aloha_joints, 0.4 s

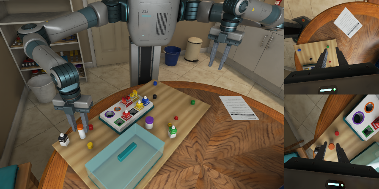R joints 77 56 -83 93 83 -86 51, 623 -409 830, 0 0 -100, 26 97 0, 39. L joints 92 48 -75 125 101 -103 28, 481 224 1010, 0 0 -100, 77 64 0, 36. Torso joints 654. Camera 1129 -252 1382, -78 15 -61, 17 99 3
[1.610, 0.842, -1.305, 2.183, 1.762, -1.796, 0.489, 0.28, 1.351, 0.985, -1.453, 1.615, 1.445, -1.510, 0.888, 0.30, 0.654]

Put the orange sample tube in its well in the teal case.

[1.610, 0.842, -1.305, 2.182, 1.762, -1.796, 0.489, 0.28, 1.351, 0.987, -1.453, 1.615, 1.445, -1.509, 0.887, 0.11, 0.654]
